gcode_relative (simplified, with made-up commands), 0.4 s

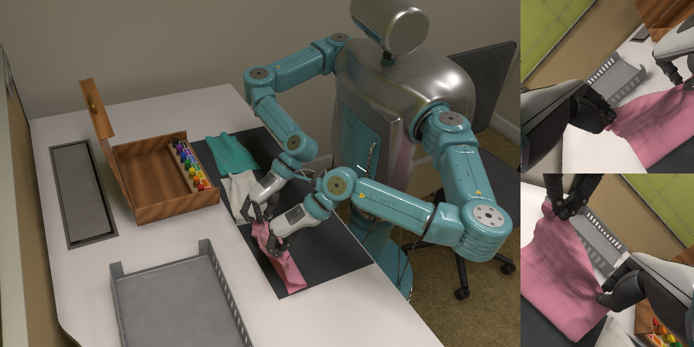R 531 117 100, 9 4 -99, 99 9 10, 6, tips 15 32 124, 18 46 124, 4 62 124. L 544 263 150, 1 -4 -100, -100 7 -1, 0, tips 12 -46 121, 21 -48 124, 4 -54 124. Base. Camera 913 838 955, -35 -67 -65, -91 42 5

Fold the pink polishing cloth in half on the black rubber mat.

T1 G91 G1 X1.0 Y-0.6 Z-0.1 A0.2 B-0.3 C0.0 S0.0
T2 G91 G1 X0.8 Y-0.3 Z-0.4
